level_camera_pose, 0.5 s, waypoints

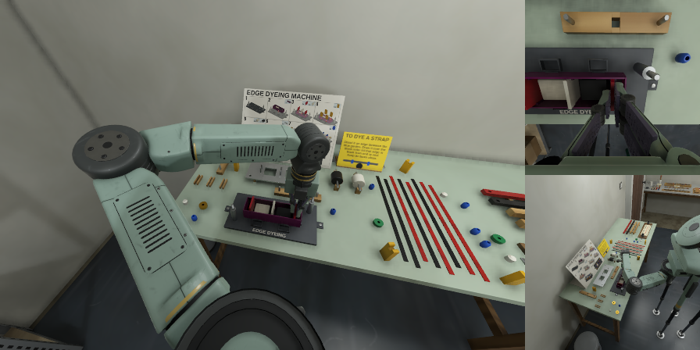R 105 479 343, 0 100 0, 98 0 -21, 5. Base. Camera 551, 0 70 72, 100 0 0
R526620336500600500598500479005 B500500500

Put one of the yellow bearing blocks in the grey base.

R526619336500600500598500479020
